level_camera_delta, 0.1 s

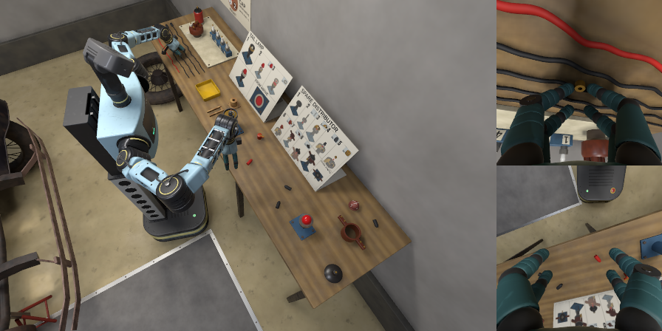R -77 998 596, 0 100 0, -19 0 98, 84, tips 19 -50 131, 19 50 131, -19 50 131, -19 -50 131. L -441 1197 1509, 27 91 32, -76 0 65, 17, tips 18 18 130, 19 -15 129, -19 -16 130, -19 15 129. Base. Camera 1219, 0 87 49, 100 0 0

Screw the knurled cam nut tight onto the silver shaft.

R500500501500500500501t500500500i500500500m500500500r500500500 L500501500500500500492t500497499i500504499m500504499r500496499
